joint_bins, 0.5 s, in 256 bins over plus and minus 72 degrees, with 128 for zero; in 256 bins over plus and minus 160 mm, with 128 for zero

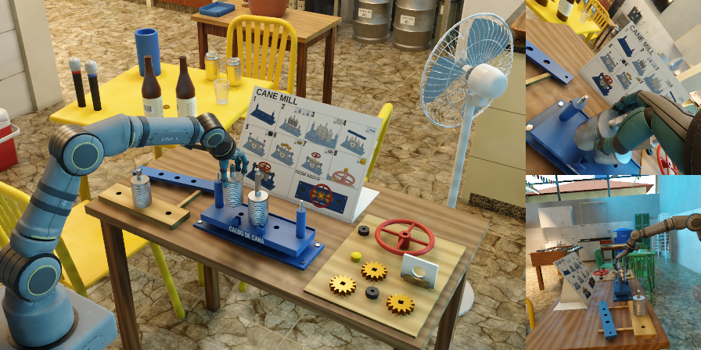R joints 8 28 -13 79 25 41 -32, 604 -122 160, 0 0 -100, 100 0 0, 47, tips 13 8 105, 18 67 105, 3 67 105. Torso joints 474. Base. Camera -473 -908 985, 72 46 -52, 54 -84 0

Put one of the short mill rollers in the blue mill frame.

129 132 129 127 129 126 127 101 128 128 128 128 128 128 128 128 128 128 128 128 128
